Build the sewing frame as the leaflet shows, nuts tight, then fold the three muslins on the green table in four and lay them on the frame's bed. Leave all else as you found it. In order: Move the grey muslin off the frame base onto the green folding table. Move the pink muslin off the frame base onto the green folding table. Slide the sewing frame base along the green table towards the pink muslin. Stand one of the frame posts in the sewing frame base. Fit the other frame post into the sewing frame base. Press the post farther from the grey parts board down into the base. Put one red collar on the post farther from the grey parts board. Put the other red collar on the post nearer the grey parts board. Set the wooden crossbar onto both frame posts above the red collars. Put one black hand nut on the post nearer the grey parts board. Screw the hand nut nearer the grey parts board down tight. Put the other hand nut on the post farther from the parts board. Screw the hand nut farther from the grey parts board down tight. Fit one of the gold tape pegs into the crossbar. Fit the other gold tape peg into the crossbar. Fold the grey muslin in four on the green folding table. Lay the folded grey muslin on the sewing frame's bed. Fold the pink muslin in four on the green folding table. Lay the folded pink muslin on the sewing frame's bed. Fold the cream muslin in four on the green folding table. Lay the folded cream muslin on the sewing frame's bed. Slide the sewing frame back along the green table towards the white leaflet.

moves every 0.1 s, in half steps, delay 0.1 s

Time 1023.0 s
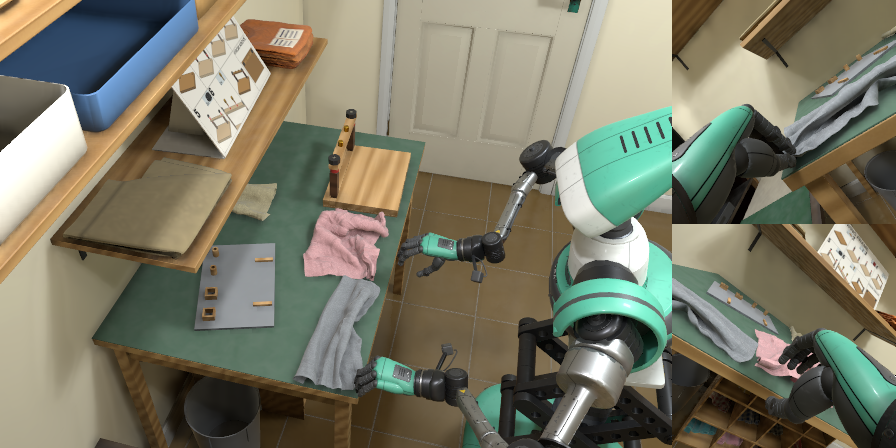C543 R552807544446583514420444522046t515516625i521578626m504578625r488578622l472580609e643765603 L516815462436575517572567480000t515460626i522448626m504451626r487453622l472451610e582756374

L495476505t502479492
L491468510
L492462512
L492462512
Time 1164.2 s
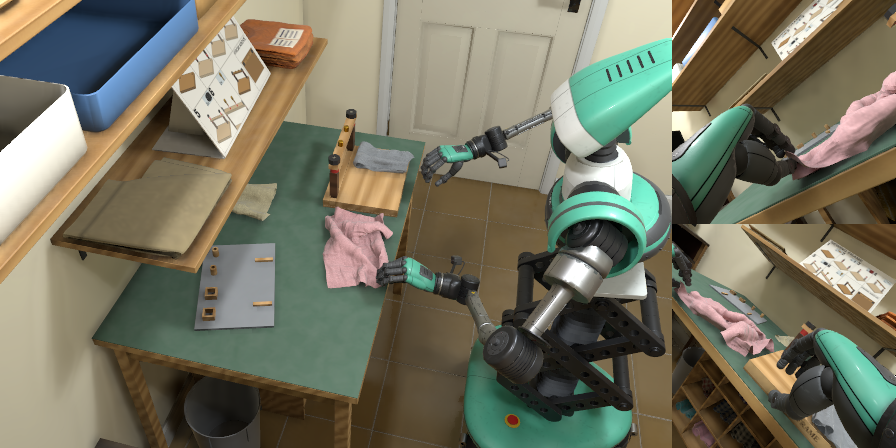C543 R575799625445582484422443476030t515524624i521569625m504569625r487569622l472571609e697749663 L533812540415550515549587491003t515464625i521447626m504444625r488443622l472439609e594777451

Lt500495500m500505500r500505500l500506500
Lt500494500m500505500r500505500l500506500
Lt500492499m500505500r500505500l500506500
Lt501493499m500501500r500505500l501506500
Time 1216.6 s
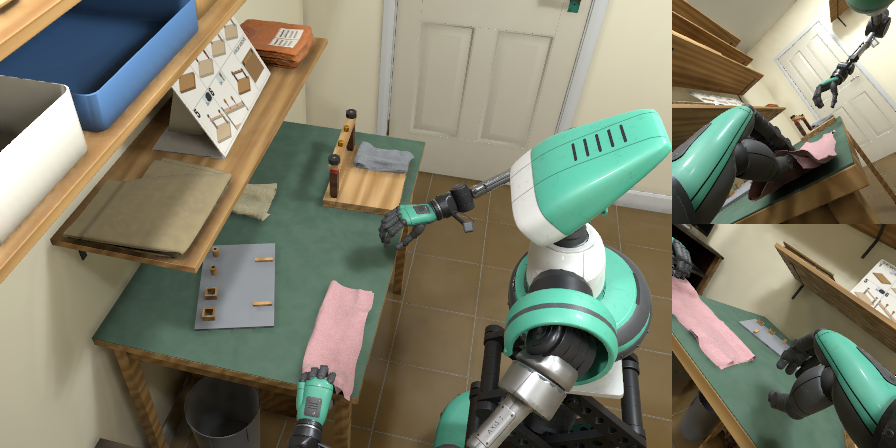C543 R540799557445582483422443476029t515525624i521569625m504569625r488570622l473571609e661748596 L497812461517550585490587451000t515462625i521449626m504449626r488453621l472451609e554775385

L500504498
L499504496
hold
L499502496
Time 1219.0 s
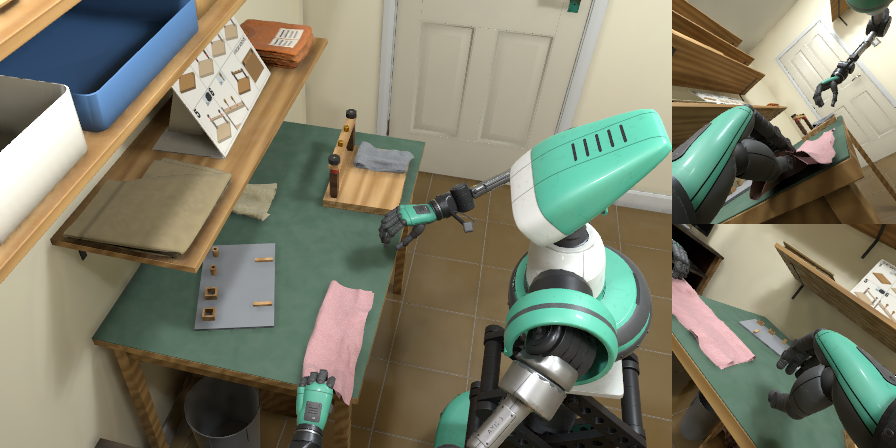C543 R540799557445582483422443476029t515525624i521569625m504569625r488570622l473571609e661748596 L497813460516549585491587451000t515462625i521449626m504449626r488453621l472451609e554775385

L505470515502496500500
L505464517504496499500
L506460521504496499500
L506456525504496499500
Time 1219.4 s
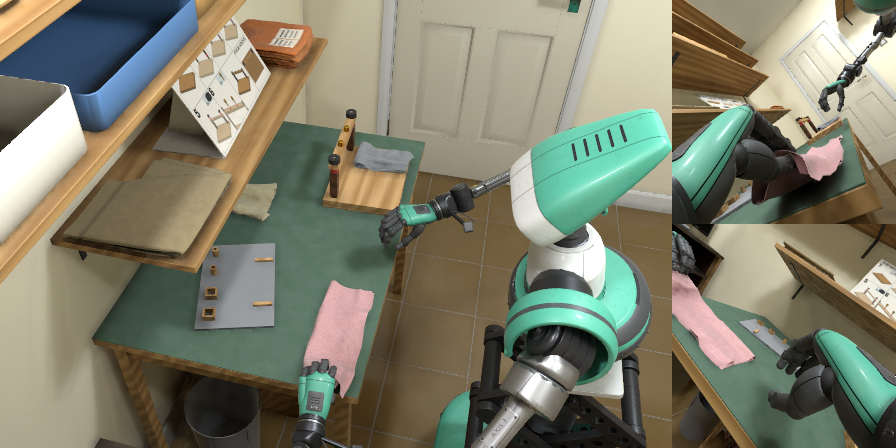C543 R540799557445582483422443476029t515525624i521569625m504569625r488570622l473571609e661748596 L498806463515548587492588453000t515462625i521449626m504449626r488453621l472451609e556773381

L507454527504494501500
L507452529504494501500
L509452529506494499500
L509452529506494499500
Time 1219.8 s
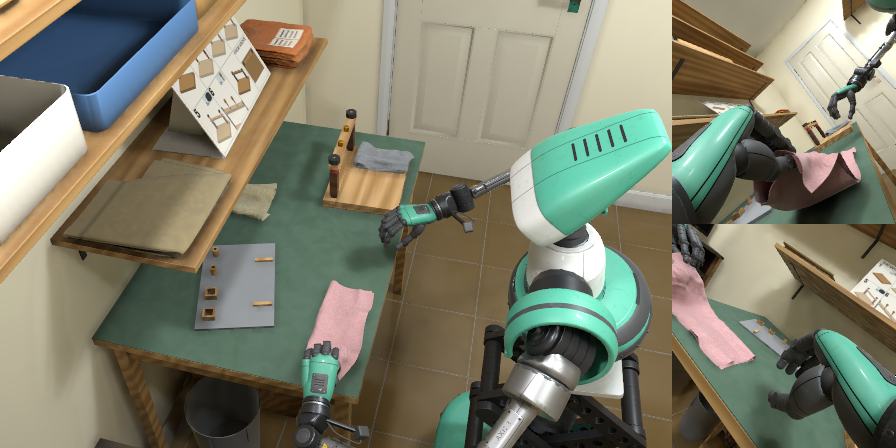C543 R540799557445582483422443476029t515525624i521569625m504569625r488570622l473571609e661748596 L499796469511546588494589455000t515462625i521449626m504449626r488453621l472451609e557771378

L509454529506492499500
L509454531506490499500
L510456533506490501500
L510456535506490501500
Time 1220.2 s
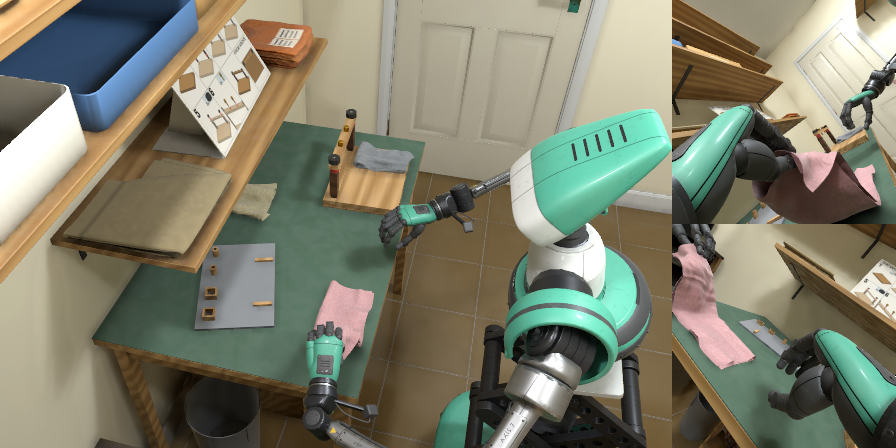C543 R540799557445582483422443476029t515525624i521569625m504569625r488570622l473571609e661748596 L500787475506542590497591458000t515462625i521449626m504449626r488453621l472451609e559770375

L510456535506490501500
L510456535506490499500
L510456537506488499500
L510456537506488501500
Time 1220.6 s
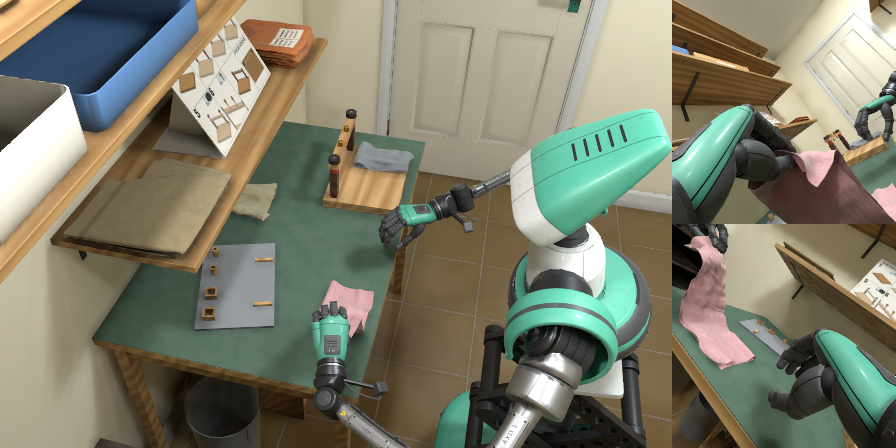C543 R540799557445582483422443476029t515525624i521569625m504569625r488570622l473571609e661748596 L502778482500539592500592461000t515462625i522449626m504449626r488453621l472451609e560769374

L510456535506488501500
L510456535506490501500
L512456534504488501500
L512454534504486499500
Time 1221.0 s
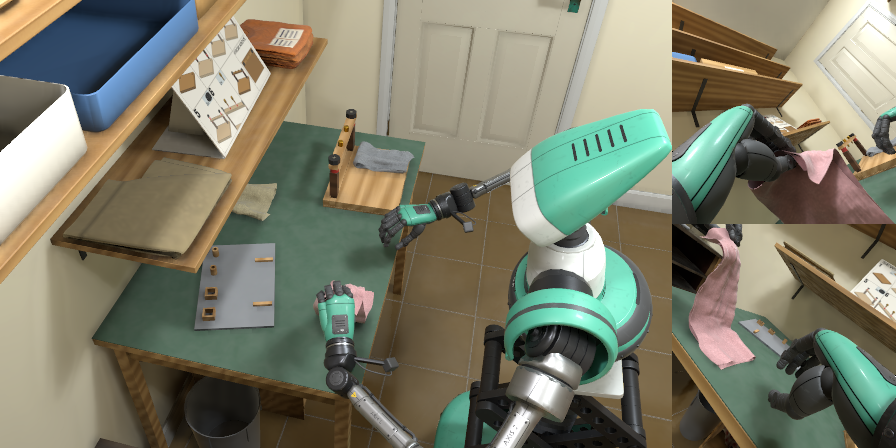C543 R540799557445582483422443476029t515525624i521569625m504569625r488570622l473571609e661748596 L504769490492535593503594465000t515462625i522449626m504449626r488453621l472451609e561770374

L512452536502484500500
L513452538500482500500
L515452538500480502500
L514450536500480502500
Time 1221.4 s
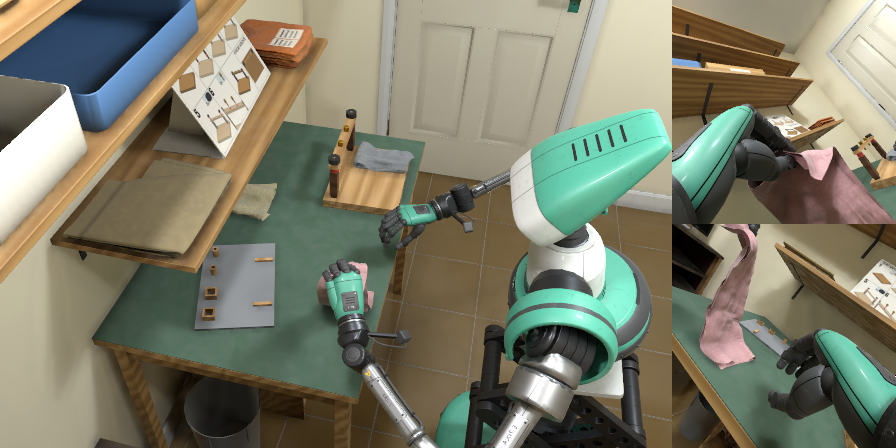C543 R540799557445582483422443476029t515525624i521569625m504569625r488570622l473571609e661748596 L506759498481535592507594466000t515462625i522449626m504449626r488453621l472451609e561771375

L514450534502480500500
L511452531502482500500
L509456527500482500500
L508456521498480500500
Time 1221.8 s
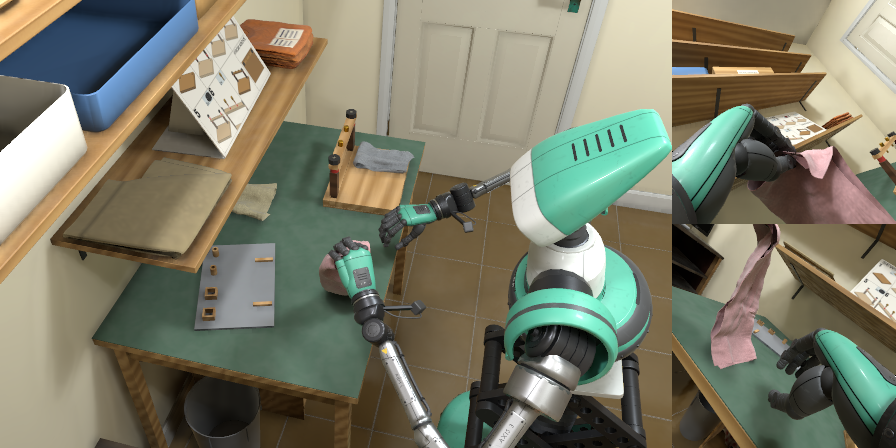C543 R540799557445582483422443476029t515525624i521569625m504569625r488570622l473571609e661748596 L508749504469534589512594468000t515462625i522449626m504449626r488453621l472451609e559774379

L509456515495476497500
L510456510493476495500
L510458509491476493500
L509462507489474494500
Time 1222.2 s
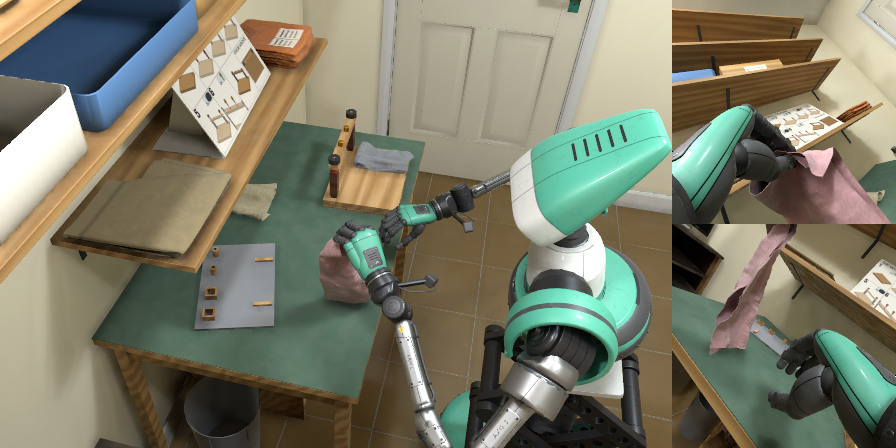C543 R540799557445582483422443476029t515525624i521569625m504569625r488570622l473571609e661748596 L509741507456539581519592466000t515462625i522449626m504449626r488453621l472451609e556774382

L509462505489474494500
L511466504491474493500
L509468503491474493500
L506474501491474493500
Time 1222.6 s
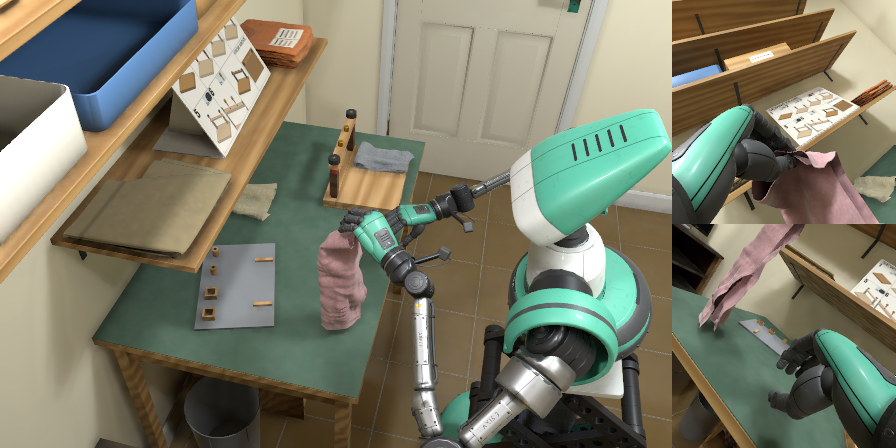C543 R540799557445582483422443476029t515525624i521569625m504569625r488570622l473571609e661748596 L511734508445547569530588464000t515462625i522448626m504449626r488453621l472451609e549771388

L505476495491474493500
L502478486492474491500
L500480476492474491500
L497484470492474491500
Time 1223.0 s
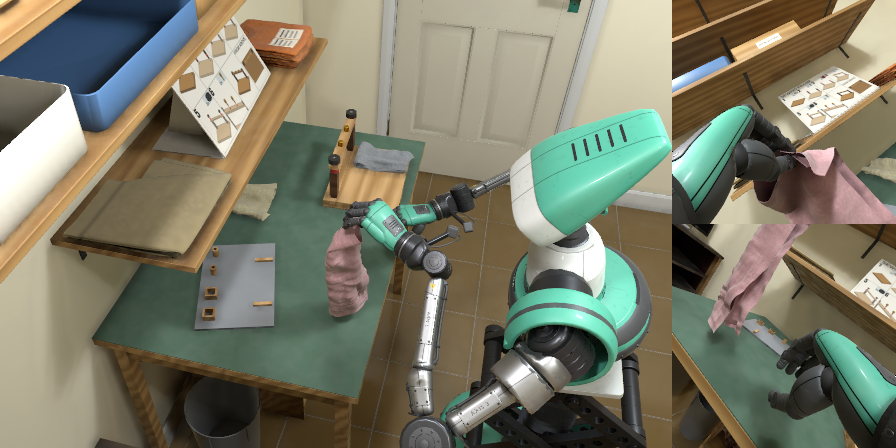C543 R540799557445582483422443476029t515525624i521569625m504569625r488570622l473571609e661748596 L511729506437554555542584465000t515461625i522448626m504449626r488453621l472451609e543770397

L497486468492474491500
L495488468494474491500
L495490470494474491500
L493492471494474491500
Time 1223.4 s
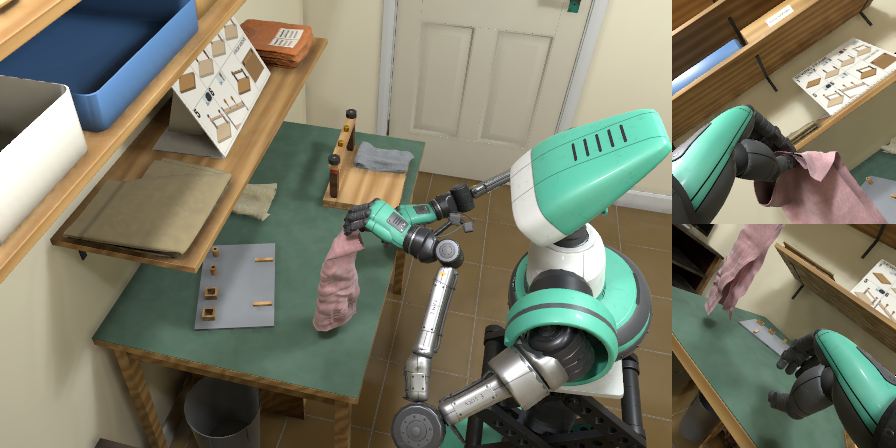C543 R540799557445582483422443476029t515525624i521569625m504569625r488570622l473571609e661748596 L510727499432561540553579470000t515461625i522448626m504449626r488453621l472451609e539767403

L493494473496474490500e482476525
L494496475496476490500
L494496477496478490500
L494496479496480490500
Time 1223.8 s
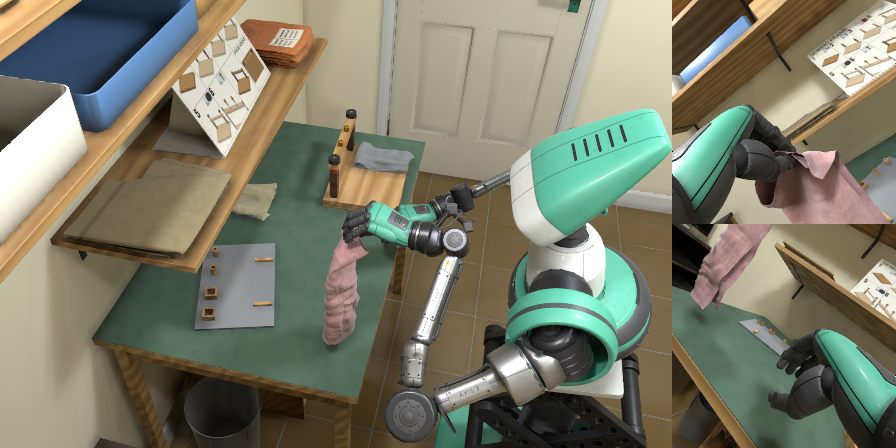C543 R540799557445582483422443476029t515525624i521569625m504569625r488570622l473571609e661748596 L509726493430567526563575477000t515461625i522448626m504449626r488453621l472451609e535763408

L495496481497482492500
L495498483497486494500
L498498486499488496500
L498498488499490496500
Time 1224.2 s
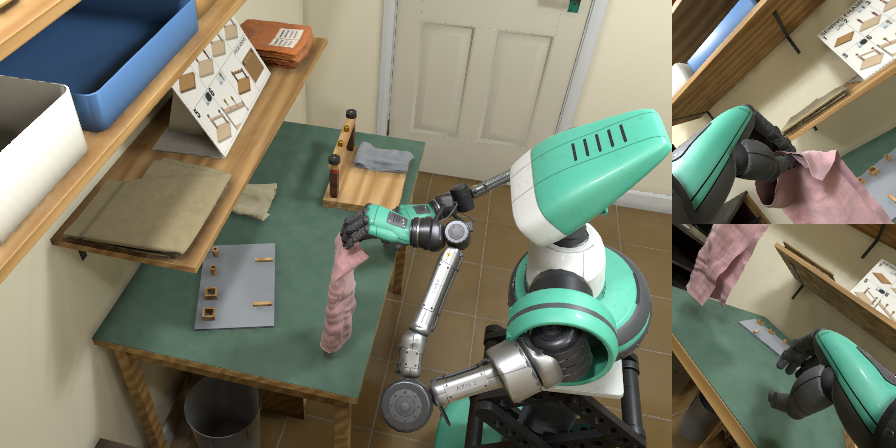C543 R540799557445582483422443476029t515525624i521569625m504569625r488570622l473571609e661748596 L508726488431571517569571483000t515461625i522448626m504449626r488453621l472451609e533760411

L499498492497492496500
hold
hold
hold
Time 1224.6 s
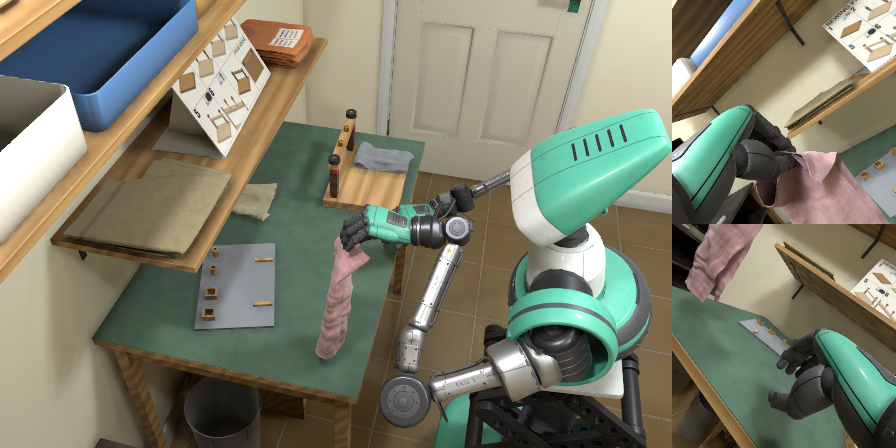C543 R540799557445582483422443476029t515525624i521569625m504569625r488570622l473571609e661748596 L508726487432572513571569486000t515461625i522448626m504449626r488453621l472451609e533759413

hold
hold
B500498500
B499493500
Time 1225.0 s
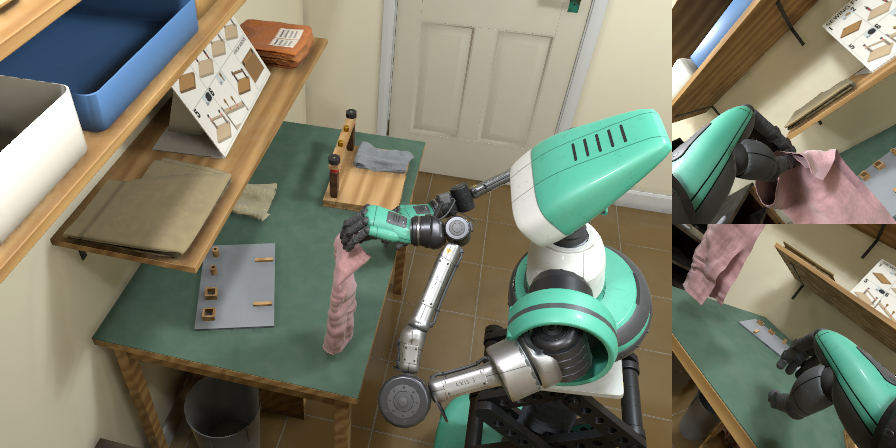C543 R540799557445582483422443476029t515525624i521569625m504569625r488570622l473571609e661748596 L508726487432572513571569486000t515461625i522448626m504449626r488453621l472451609e533759413

L500498500 B498488500
B497484500
B497480500
B497475500
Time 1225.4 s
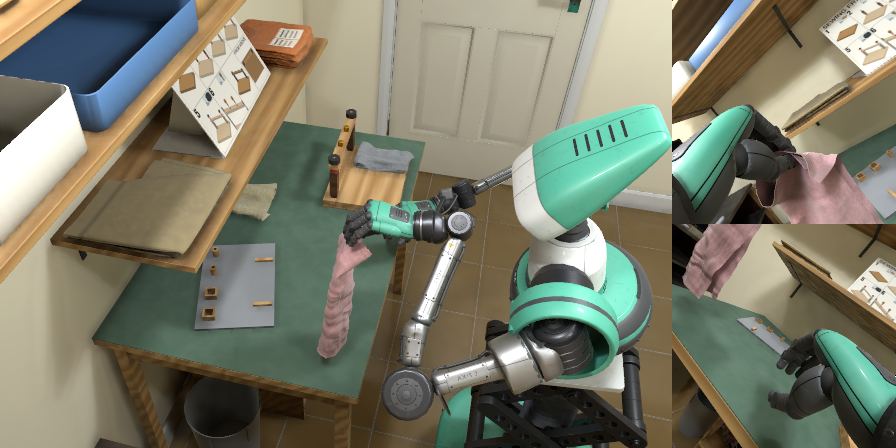C543 R542799562445582483422443476029t515525624i521569625m504569625r488570622l473571609e663748600 L510726492432572513571569486000t515461625i522448626m504449626r488453621l472451609e534759417

B496471500
B495467500
B494464500
B494460500
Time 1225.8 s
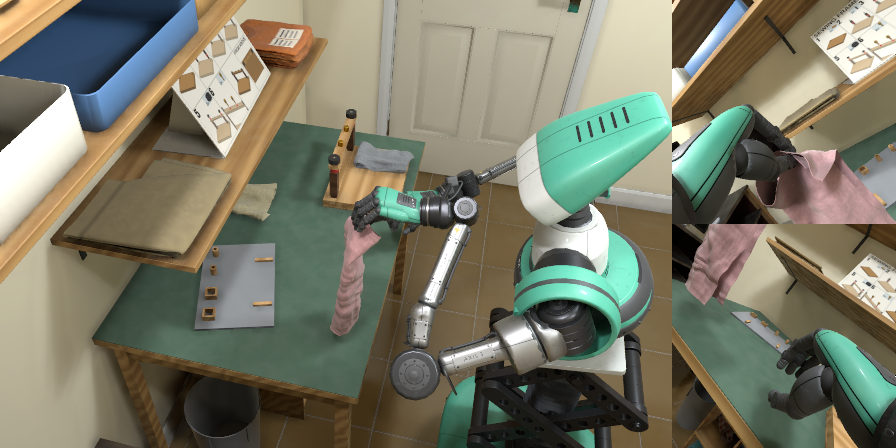C543 R547799574445582483422443476029t515525624i521569625m504569625r488570622l473571609e668748610 L515726503432572513571569486000t515461625i522448626m504449626r488453621l472451609e539759427

B494457500
L500500502 B493453500
B493450500
B492448499
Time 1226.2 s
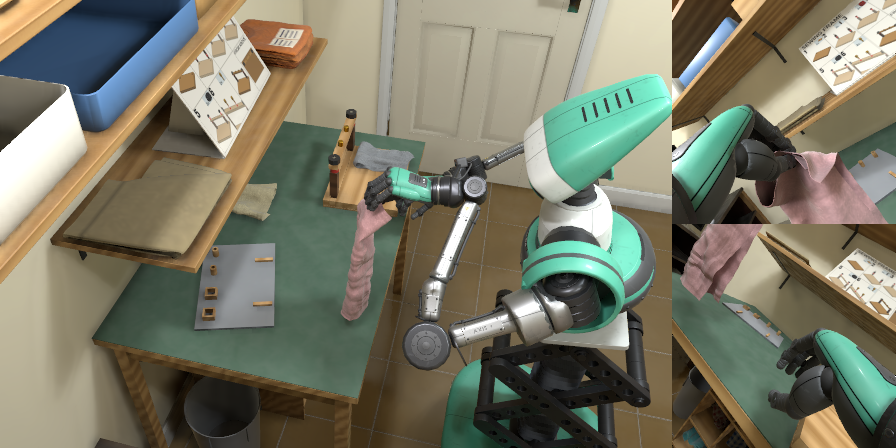C543 R554799590445582483422443476029t515525624i521569625m504569625r488570622l473571609e675748627 L522726520432572513571569486000t515461625i522448626m504449626r488453621l472451609e546759444

B492446499
B491444500
B492442500
B491441500
